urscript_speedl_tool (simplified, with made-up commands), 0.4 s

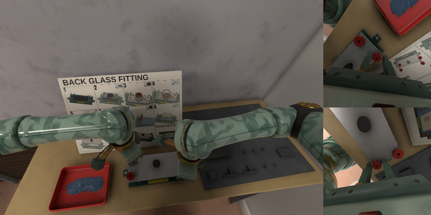R 74 482 151, 1 100 -1, 22 0 98, 31. L -108 482 189, 1 100 -1, -66 1 75, 31. Base. Head -7 49. Camera 547, 0 75 66, 100 0 0

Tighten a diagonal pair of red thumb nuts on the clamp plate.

right: speedl(in_tool([0.001, 0.000, 0.000, 0.01, -0.01, -1.93]), a=5)
right: rq_move(254)
left: speedl(in_tool([0.000, 0.000, 0.000, 0.00, -0.01, -1.93]), a=5)
left: rq_move(254)
set_base([0.000, 0.000, 0.000])
set_head([0.00, 0.00])
